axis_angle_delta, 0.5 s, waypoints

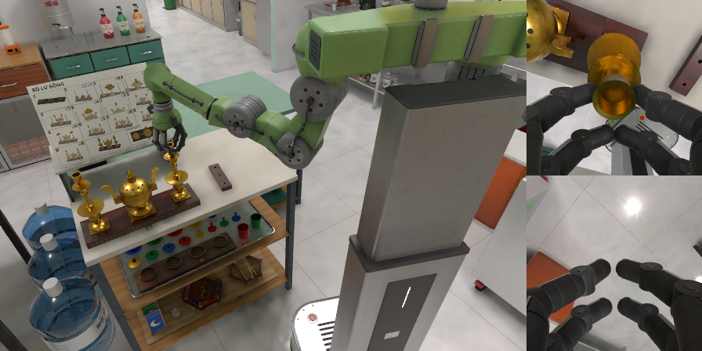R 387 -465 206, 22 -10 -97, 42 91 0, 3, tips 19 -10 146, 18 10 146, -18 10 147, -18 -10 147. L 407 592 252, 1 0 -100, 62 -79 0, 25, tips 18 20 147, 18 -21 146, -18 -7 142, -18 8 142. Base. Camera -648 470 901, 78 -14 -61, -20 -98 -3

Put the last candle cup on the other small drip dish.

right position: 0.1 0.1 0.0; rotation: 0.36 0.79 -0.49 0.1; gripper: 0.4; thumb: 0.0 0.0 0.0; index: 0.0 0.0 0.0; middle: 0.0 0.0 0.0; ring: 0.0 0.0 0.0
left position: -0.2 0.3 -0.2; rotation: -0.02 0.04 -1.00 13.0; gripper: 3.8; thumb: 0.0 0.7 0.0; index: 0.0 -0.7 0.0; middle: 0.0 -1.3 0.2; ring: 0.0 1.2 0.2
base: 0.0 0.0 0.0
